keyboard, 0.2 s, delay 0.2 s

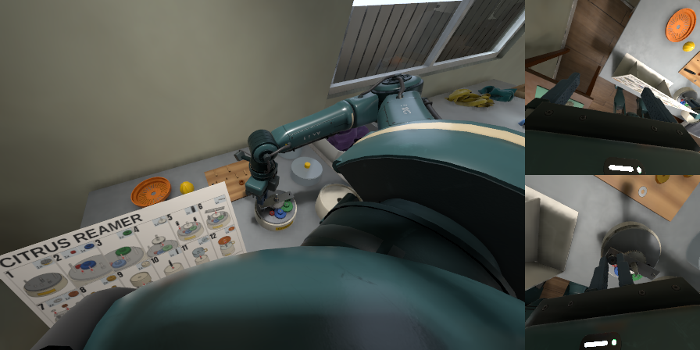R -1 464 319, 0 100 0, 45 0 89, 17. L -552 130 65, 0 100 0, 74 0 67, 110. Base. Head -42 48. Camera 1382, 0 74 67, 100 0 0

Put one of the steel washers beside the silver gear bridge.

R> d1 f1 w1 x8
